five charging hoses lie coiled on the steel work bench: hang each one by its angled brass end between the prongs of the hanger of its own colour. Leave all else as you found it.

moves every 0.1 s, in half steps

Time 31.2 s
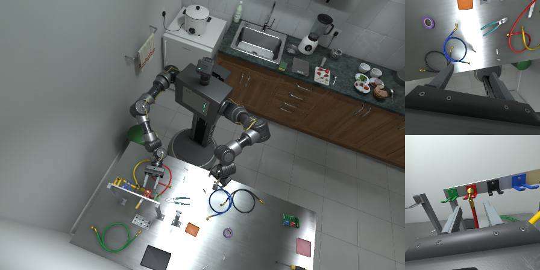C560 R463813340484496401401500516051e435783455 L557802347493600504427492568078e602731393

R476482605526462485500 L513618445500532512490e528584447
R465482598529454483500e388428603 L513620445498532511500e522594445
R463480590532452482500 L515620446496530510490e516598447
R461480586533452480500 L518624443495528509500e515600453
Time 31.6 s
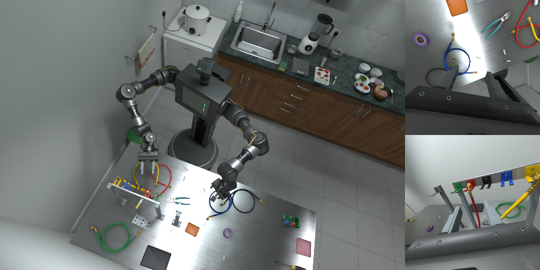C560 R458809359510513401401509491051e414769473 L559824336487599506444488582058e606747383

R463476587535460474500 L522626441493526507496e506600456
R463472595537474466500 L522626441492526505500e495598462
R465468598538490460500 L522624441489526498500e480594464
R468468598539504459500 L522622441488526493500e468594468
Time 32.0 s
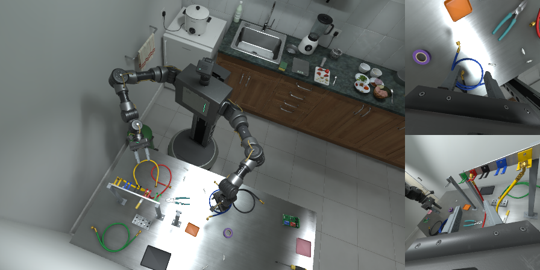C560 R451804377532530410408533478051e403760492 L564848325485599505460490591054e605766375

R473468594539516459500 L520622444487524487500e456590473
R479470588538526460500 L517624454489520487500e450588479
R481472585537532462500 L510610469491514488500e457576486
R483472581538536465500 L503588483e472564492
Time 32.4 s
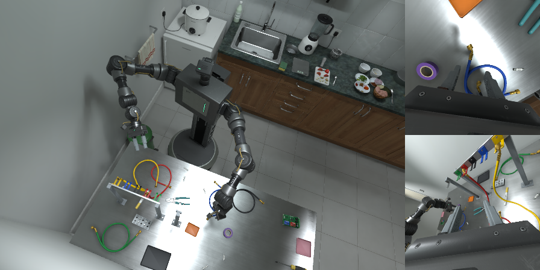C560 R447798394529543415419559502051e400750508 L567872316494600500472498596054e596783371

R484472579540538466500 L500554493e489542495
R487474579539538467500 L498526499498502499500
R488474577538540469500
R488476577538542469500
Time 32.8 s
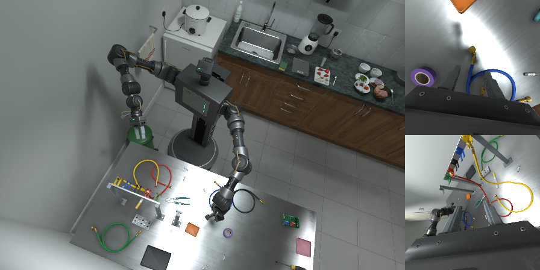C560 R444793408520557421438570535051e403740518 L567879316495600499474500596054e594788370

R487478574539544470500
R490478574538544472500e535444538
R493478573538546472500e537444535
R493478573537546474500e536450534
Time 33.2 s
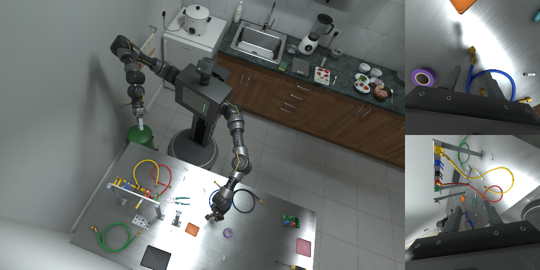C560 R443789423512572432467567566051e409730526 L567879315495600499474500596054e594788370

R493478573537548474500
R493478573537548474500
R496478572537548474500
R498478572537546474500e515484514
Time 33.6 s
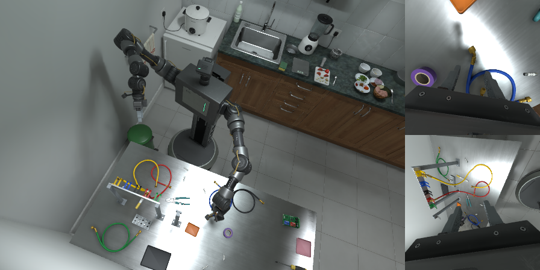C560 R441785436507585448501552585051e414723532 L567879316495600499474500596054e594788370

R499476570536546475500e513490510
R499478567536546475500e514488508
R499480558531540479500
R501484545524532484500
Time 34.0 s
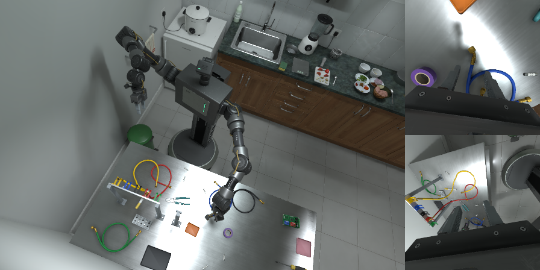C560 R441781449508593465533530589051e416721535 L567879315495600499474500596054e594788370

R501490529516520489500
R501496514
L500500500
hold
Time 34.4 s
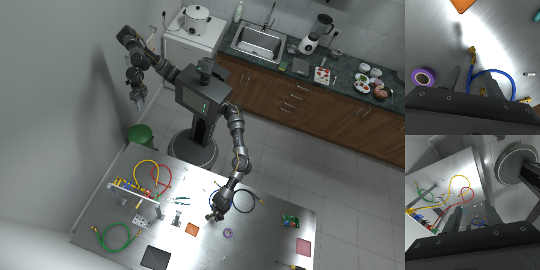C560 R442780453510595471542522588051e417720535 L567879315495600499474500596054e594788370

hold
L498514499500496500486
R500500500500502500500 L497530498500494500473
L496544500500492500500
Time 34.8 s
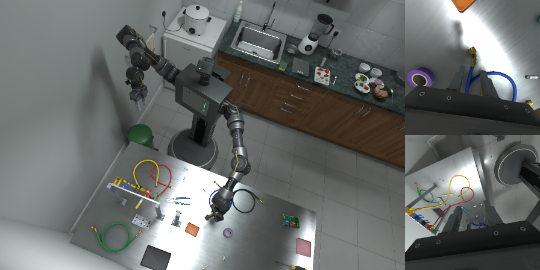C560 R442780453510595471543522588051e417720535 L566882315495600499471500596029e593790370

L495548497500494500490
L498544499500496500500
L498536499
L500520500497498501500
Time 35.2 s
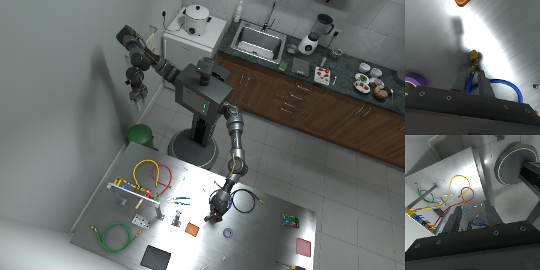C560 R442780453510595471543522588051e417720535 L566890315495600499469500595026e590796370

hold
hold
L499500502500500500474
hold
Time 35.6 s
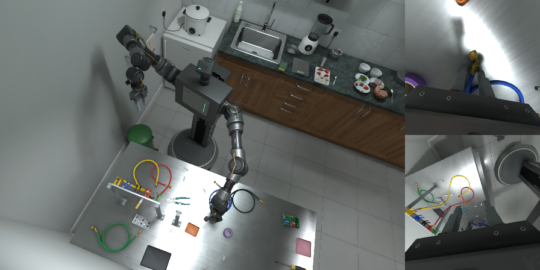C560 R442780453510595471543522588051e417720535 L566891315495600498468501595026e591796370

hold
hold
hold
hold
hold
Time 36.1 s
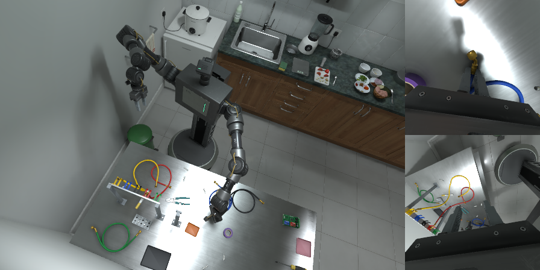C560 R442780453510595471543522588051e417720535 L566891315495600498468500595010e591796370

hold
L501476503501500503500
L501450506500498504500
L500412512498496511500
L501386522498494518500
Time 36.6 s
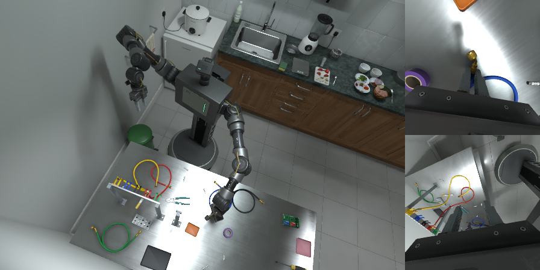C560 R441780452510595471543522588051e417720535 L566882316492600497467500594010e597791370

L501368529497492524500e606430523
L501364533497490528500e608434531
L499362537497490531500
L499362537497490531500
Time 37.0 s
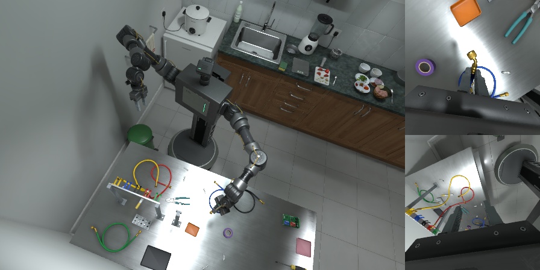C560 R442780453510595471543522588051e417720535 L566857322475597493462497592010e618778376

L500362538496490533500
L500362538498490534500
L500360538497490536500
L500360538497490536500
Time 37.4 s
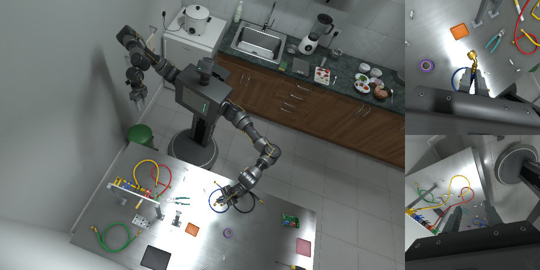C560 R442780453510595471543522588051e417720535 L566830329456589488457490590010e635774384

L500362538495490535500e565488547
L501360536492492535500e559490545
L502358534491492534500e550498540
L505358534488494535500e545504537
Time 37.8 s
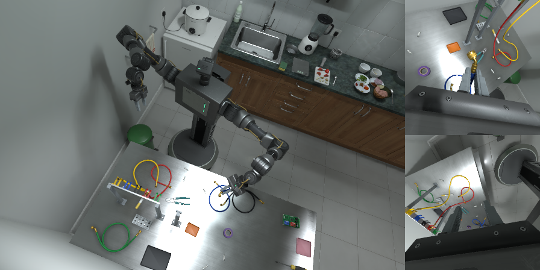C560 R442780453510595471543522588051e417720535 L566804336438576481454485588010e647773393

L505360534486494534500
L506360532485494536500
L507358530483494536500
L510358530481494535500
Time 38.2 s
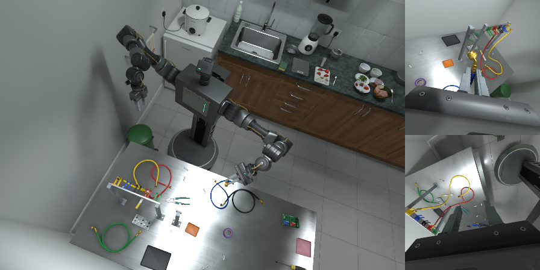C560 R442780453510595471543522588051e417720535 L568777342423557471454483587010e653774399

L511356528478494536500
L511356528476496535500
L512358526475496534500
L515358526472494534500
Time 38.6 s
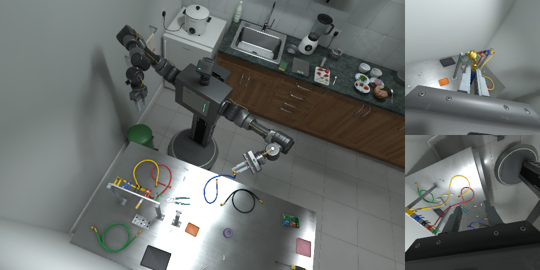C560 R442780453510595471543522588051e417720535 L570750347414534461455486588010e656774402

L515358526472494534500
L517358527469496535500e511494513
L518358525467496534500
L518358525466496536500
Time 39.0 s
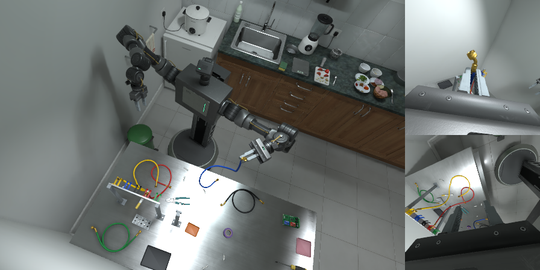C560 R442780453510595471543522588051e417720535 L573723352411505454454493589010e658773404

L512360526466496533500
L505360526466496533500
L493360531466498533500
L482362533466498533500e482470491
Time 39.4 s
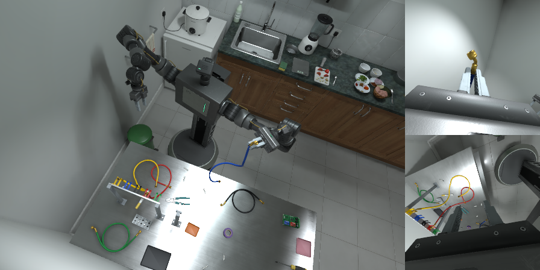C560 R442780453510595471543522588051e417720535 L575696357414477455453503588010e656769403

L462366535464500532500
L442376537464502527500
L413398536467504520500
L388422534471504513500
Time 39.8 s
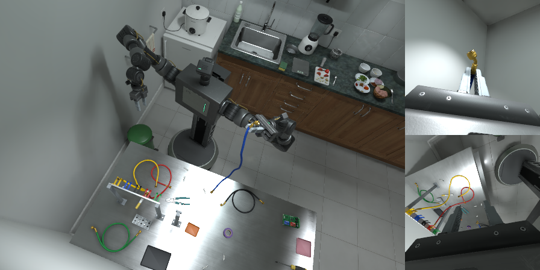C560 R442780453510595471543522588051e417720535 L565672364420453464452514587010e648760399

L367452529477506507500e431450467
L361476525483508501500e430454469
L357500523489508495500e426458471
L356514520494508491500e423462472
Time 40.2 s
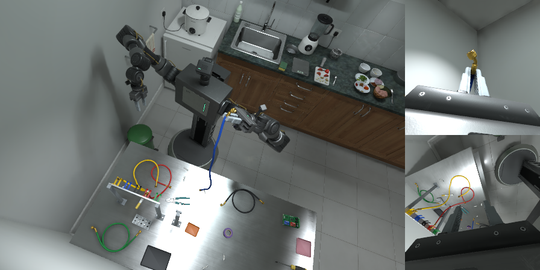C560 R441780453510595471543522588051e417720535 L539666369419447473456524586010e635751393

L358524521496508491500e422466474
R500498500 L359528524501510491500e419468476
L362534526504510493500e418476478
L363538529506510494500e413480477
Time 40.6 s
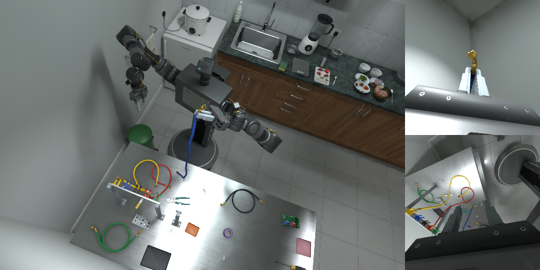C560 R441780452510595471543522588051e417720535 L512671373415452479463527589010e619745388

L368542532508510498500e412484479
L369546534513512498500e409490480
L374552538516512500500e407496483
L376554541520512503500e404500484
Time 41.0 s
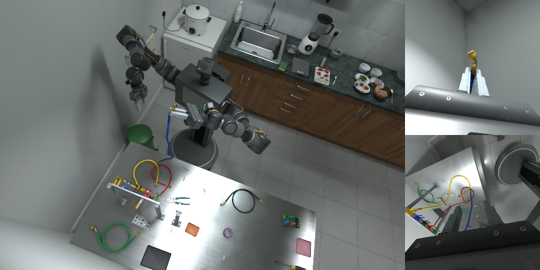C560 R442780453510595471543522588051e417720535 L487680380413455482470520593010e602743385

L380558543521512504500e402508484
L383560546525514506500e398514487
L386566548526514507500e396522490
L390570550528512508500e394528494
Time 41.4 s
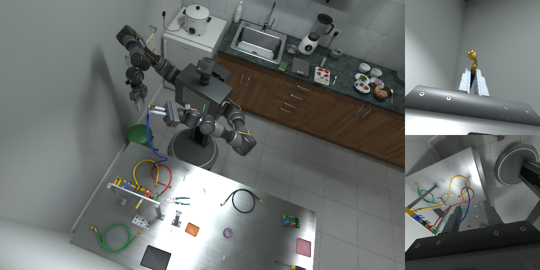C560 R441780453510595471543522588051e417720535 L464692388412455482478504597010e582745382

L394574550530512509500e390536496
L397578549533512508500e390542500
L401586543533510508500e392550504
L405594536531508507500e397558507
